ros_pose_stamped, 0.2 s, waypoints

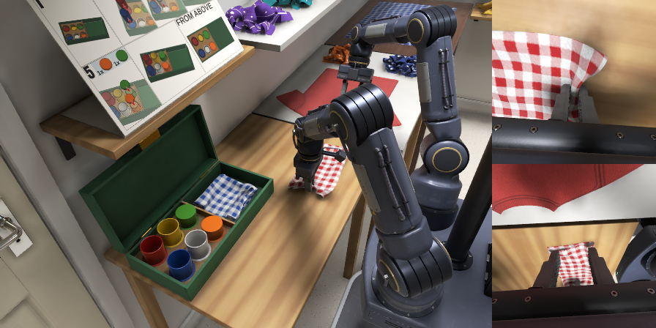R 385 -392 120, 0 44 -90, -100 -1 -1, 38. L 388 -47 13, 1 -7 -100, -4 100 -7, 11. Base. Camera 93 744 802, 42 -65 -64, -87 -49 -8
right_pose: {position: {x: 0.3845, y: -0.3922, z: 0.1198}, orientation: {x: -0.694, y: 0.685, z: 0.157, w: 0.159}}
right_gripper: {position: 0.0385}
left_pose: {position: {x: 0.3883, y: -0.0467, z: 0.0130}, orientation: {x: -0.021, y: 0.999, z: -0.034, w: 0.002}}
left_gripper: {position: 0.0109}
base: {forward: 0.0000, left: 0.0000, turn_left: 0.000}

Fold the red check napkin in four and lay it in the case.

right_pose: {position: {x: 0.3846, y: -0.3922, z: 0.1197}, orientation: {x: -0.694, y: 0.685, z: 0.157, w: 0.158}}
left_pose: {position: {x: 0.3876, y: -0.0499, z: 0.0104}, orientation: {x: -0.022, y: 0.999, z: -0.040, w: 0.002}}
left_gripper: {position: 0.0078}
